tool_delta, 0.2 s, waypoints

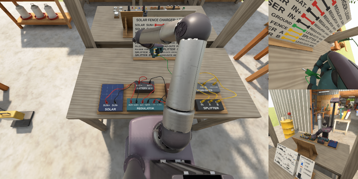R 168 618 606, 30 92 -27, 66 0 75, 0, tips 17 36 105, 19 57 108, 6 45 62, -10 43 56, -22 42 50. Base. Head 0 62. Camera 1643, 0 88 47, 100 0 0

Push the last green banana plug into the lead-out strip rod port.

R429534526505482510500t503521486i505478482m500500500r500500500l500500500 B500500500
